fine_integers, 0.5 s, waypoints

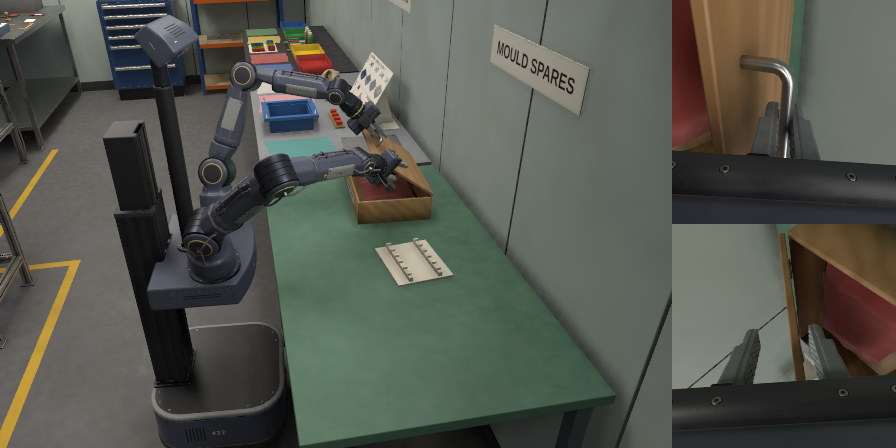R 654 1 195, 64 62 -46, -62 5 -78, 45. L 635 196 237, 68 -1 -74, 74 0 68, 10. Base. Camera 312 -1570 948, 8 86 -51, 99 -10 -2
65401,78,19482,-16467,12336,-1934,4492,63535,19615,23718,17909,17795,6930,969,0,0,0

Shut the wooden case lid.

60923,-4499,21482,-17138,12926,-2256,6292,63336,19635,23518,17915,17778,6951,746,1,4,0
